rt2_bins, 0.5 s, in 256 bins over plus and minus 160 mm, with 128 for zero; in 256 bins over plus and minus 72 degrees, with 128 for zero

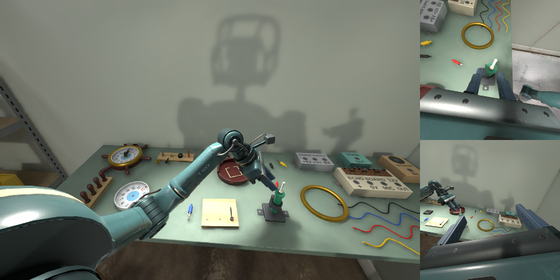R 323 -340 378, 87 48 -7, 47 -80 37, 110. L 526 38 158, 23 -66 -72, -95 -32 0, 34. Base. Head 28 34. Camera 108 42 566, 73 39 -55, 47 -88 0

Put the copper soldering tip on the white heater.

0 128 128 128 128 128 128 0 142 208 120 128 128 154 177 128 128 128 128 128
